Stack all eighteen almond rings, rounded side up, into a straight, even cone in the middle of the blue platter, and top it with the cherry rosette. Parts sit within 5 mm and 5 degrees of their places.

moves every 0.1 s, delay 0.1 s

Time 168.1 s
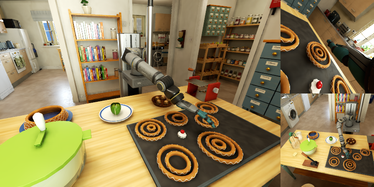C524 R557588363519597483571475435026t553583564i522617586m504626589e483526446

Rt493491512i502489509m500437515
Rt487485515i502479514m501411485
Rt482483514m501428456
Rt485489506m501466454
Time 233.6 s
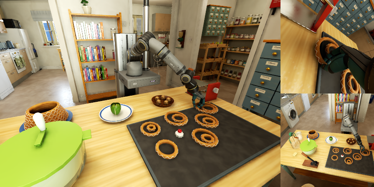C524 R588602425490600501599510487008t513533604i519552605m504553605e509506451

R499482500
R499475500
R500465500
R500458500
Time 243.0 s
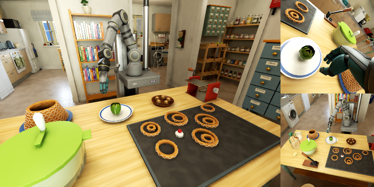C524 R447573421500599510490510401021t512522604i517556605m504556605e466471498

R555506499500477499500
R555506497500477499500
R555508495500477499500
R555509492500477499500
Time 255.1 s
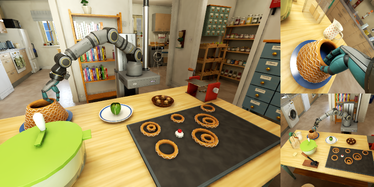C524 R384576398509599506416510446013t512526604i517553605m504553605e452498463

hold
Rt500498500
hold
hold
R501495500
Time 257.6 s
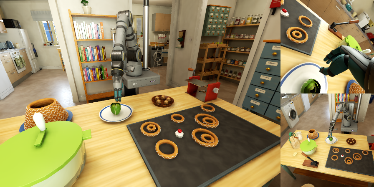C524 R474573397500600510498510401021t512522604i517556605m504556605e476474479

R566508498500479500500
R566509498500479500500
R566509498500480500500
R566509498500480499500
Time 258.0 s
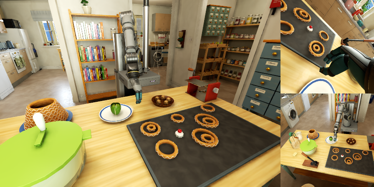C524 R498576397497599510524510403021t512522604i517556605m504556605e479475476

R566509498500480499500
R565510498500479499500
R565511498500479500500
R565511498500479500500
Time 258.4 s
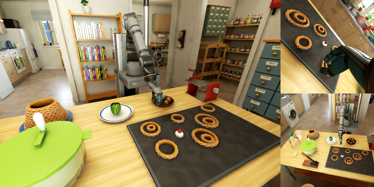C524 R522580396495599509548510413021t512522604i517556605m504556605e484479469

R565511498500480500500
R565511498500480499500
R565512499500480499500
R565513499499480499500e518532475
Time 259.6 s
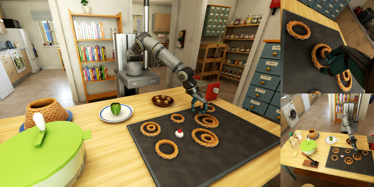C524 R576592396491599505588510454021t512522604i517556605m504556605e504506449

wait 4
R499499499
hold
hold
hold
R499509501
R498518501
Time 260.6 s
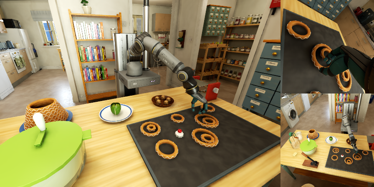C524 R576592395491600505588510454021t512522604i517556605m504556605e504506449

R499522500
R500518499
R501513499
R500509500
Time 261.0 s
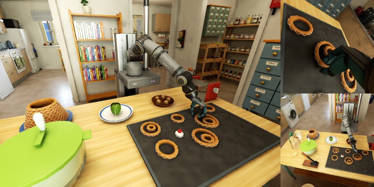C524 R576599395491600505588510454021t512522604i517556605m504556605e505510448

R500506500
R499504500
R499503500m499500500
Ri501500500
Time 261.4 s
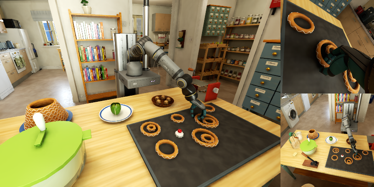C524 R576601396491600505588510454021t512522604i517556605m504556605e506512447

hold
Rt500505500i500496500m500495500
hold
Rt500505500i500496500m500495500
Rt500505500i500495500m500501500
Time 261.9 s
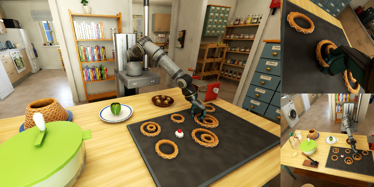C524 R576602395492600504588509454016t512525604i518554605m503553605e505512447

Rt500504500i500495500
Rt500501500i500495500
Rt501503499i500498499m500498500
Rt501509497i500494498m500495499
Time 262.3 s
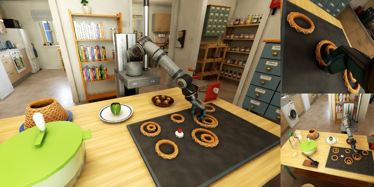C524 R576602395492600504588509454012t512528605i518550606m503554605e505512447

Rt502516494i499491496m500493498
Rt502516494i499490496
Ri499489496
Rm501495498
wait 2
R499496500
R498490500
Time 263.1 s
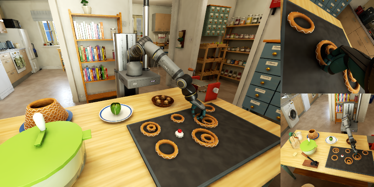C524 R576602395491600504588510454008t513530604i517550605m504551605e505512447

R497481500500501500500
R493475500500502500500
R484474501500505500500
R473476501500508500500
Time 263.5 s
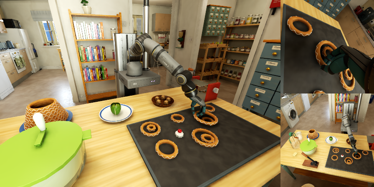C524 R574595395491600504588510453008t513530604i517550605m504551605e504508448

R459479501500513500500
R449482501501516500500
R441484501501518500500
R437484501501519500500
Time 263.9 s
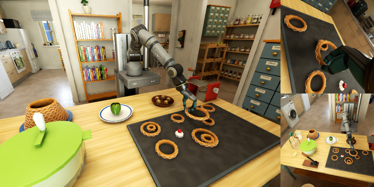C524 R560588396492600506579510439008t513530604i517550605m504551605e498496453

R435484501500520500500
R434485501500520500500
R434486501500520500500
R434486501501520501500
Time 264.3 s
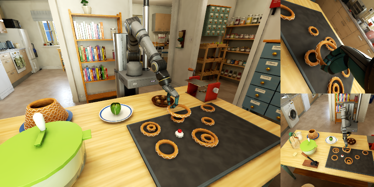C524 R536583396494600507562509422008t513530604i517550605m504551605e489485461

R435486501501521501500
R435486502501521500500
R434487502500520500500
R434487502500520500500
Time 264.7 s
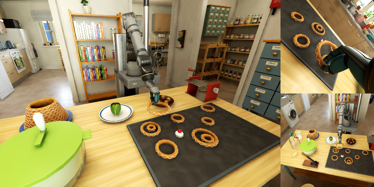C524 R513578396497600509539510409008t513530604i517550605m504551605e482478470

R434488501500520501500
R434488501500521501500
R434489501500521500500
R433489502501521500500
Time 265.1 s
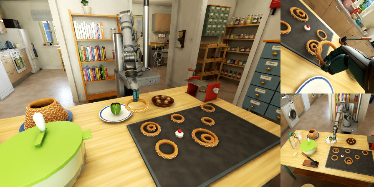C524 R489573397499600509515509402008t513530604i517550605m504551605e478474477

R434490502501520500500
R434490501500520501500
R434491501500520501500
R434491502500521501500
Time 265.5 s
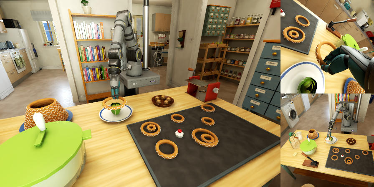C524 R465570397502600510490510401008t513530604i517550605m504551605e474473480

R433491502500521500500
R434492502500521500500t501514495
R433493502500520500500
R434493501500520501500
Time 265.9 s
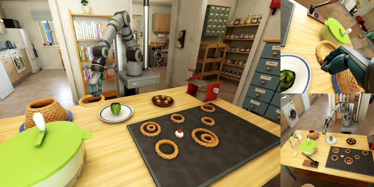C524 R441567398505599509464510407008t513530604i517550605m504551605e471475480

R433493501500521501500
R434494502500521501500e482514489
R434495502500521501500
R434496502500521501500
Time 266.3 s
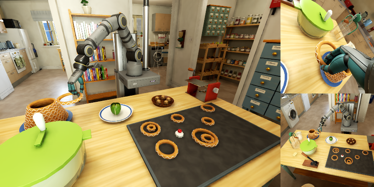C524 R417565398507599508442511420008t512530604i517550605m504551605e465479476

R436498501500520501500
R439500501500519501500
R448502501499516501500
R458503501499513501500
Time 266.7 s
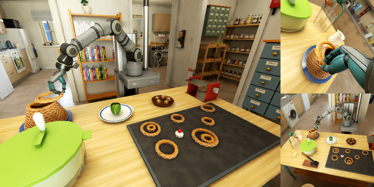C524 R394564398508599507423511437008t512530604i517550605m504551605e457487470

R471505501499510501500
R481505500500506501500
R490504500500503500500
R496501500500501500500
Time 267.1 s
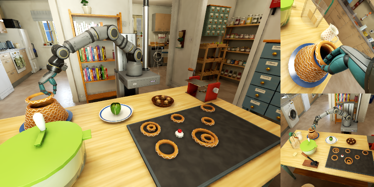C524 R383566398509599505417510446008t512530604i517550605m504551605e452494467

R500500500
hold
R501500499500500501500
hold
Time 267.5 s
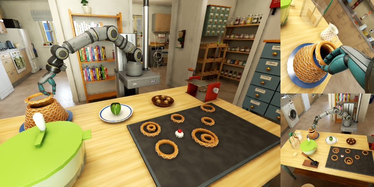C524 R383566399509599505416510446008t512530604i517550605m504551605e452495466

hold
R501499500
hold
R501502499
R502508499
R502513498
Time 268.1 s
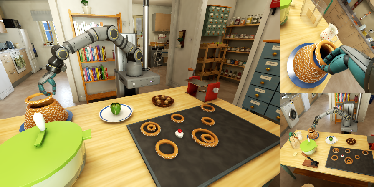C524 R383567398508600505416510446008t512530604i517550605m504551605e452495466

R502513499
R501511499
R500509500
R500507500
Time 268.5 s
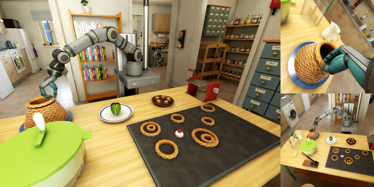C524 R383571398508600505416510446008t512530604i517550605m504551605e452496465

R501504500
R501502500t501507498i500494498m500497499
Rt500501500i500501500m500499500
Rt500499500m500501500
Rt500499500i500502500m500502500
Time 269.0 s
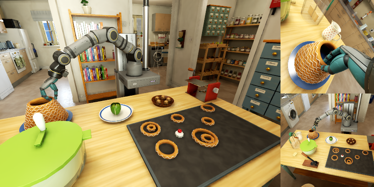C524 R383573398508600505416510446010t512529604i517551605m504551605e452497465

Rt500498500i500502500m500503500
Rt500498500i500503500m500503500
Rt500496500i500503500m500503500
Ri500503500
hold
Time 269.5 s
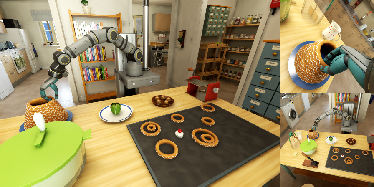C524 R383573398508600505416510446017t512525604i517554605m504555605e452497465

Rt501498500
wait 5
R501500500
hold
hold
hold
R502495499
R503489499
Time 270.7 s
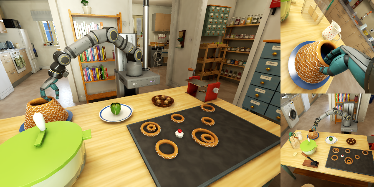C524 R383573398508600505416510446020t513523604i517556605m504556605e452497465

R508482498500498500500
R515479497500496500500
R529482495500493500500
R542488493500491500500
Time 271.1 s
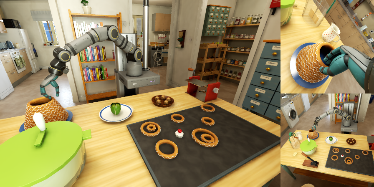C524 R386568398508600505417510444020t513523604i517556605m504556605e453494466

R554495491500488499500
R560500489500486499500
R563502488501485499500
R564503489501485500500
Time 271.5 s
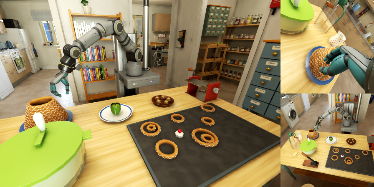C524 R403565395507600506426510434020t513523604i517556605m504556605e461486469

R564503489500485500500
R564504489500485500500
R563505488500485499500
R563506488501485499500
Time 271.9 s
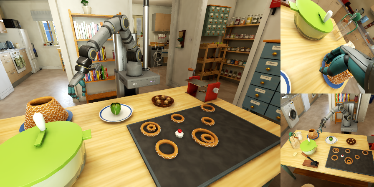C524 R423566392506600507438509422020t513523604i517556605m504556605e469480471

R563506489500485499500
R564506489500485500500
R563506489500485500500
R563507489500486500500
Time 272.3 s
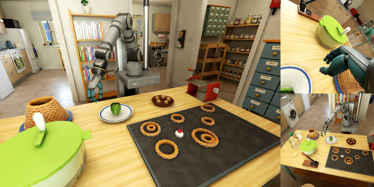C524 R449569388505600508456510411020t513523604i517556605m504556605e476478472

R563507489500486500500
R563508489500485500500
R563509489501485499500
R562509488500485499500
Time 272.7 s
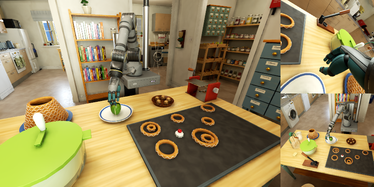C524 R472571384502600509472510404020t513523604i517556605m504556605e483478470

R563510489500485499500e512508488
R562510489500485500500e513509487
R562510489500486500500
R563511489500486500500
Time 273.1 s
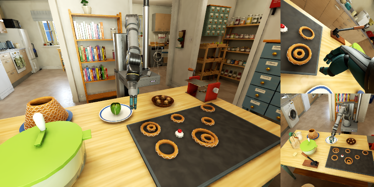C524 R494575380501599510491510401020t513523604i517556605m504556605e488481466

R562511489500486500500
R562512489500485500500
R562512489499485499500
R562512490499485499500
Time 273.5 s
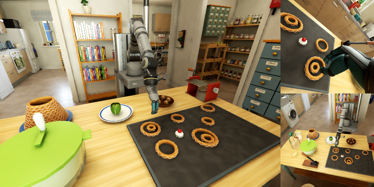C524 R517579377499599511509511401020t513523604i517556605m504556605e495487460

R561513490500485499500
R561513489500486500500
R561514489500486500500
R560514490499486500500
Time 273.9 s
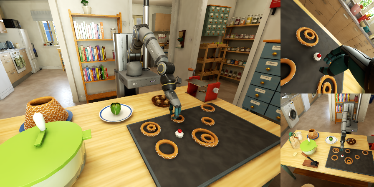C524 R537583374497599510525511404020t513523604i517556605m504556605e502496454

R554515491499487499500
R546514492499489499500
R532513494499492499500
R521510496500495499500
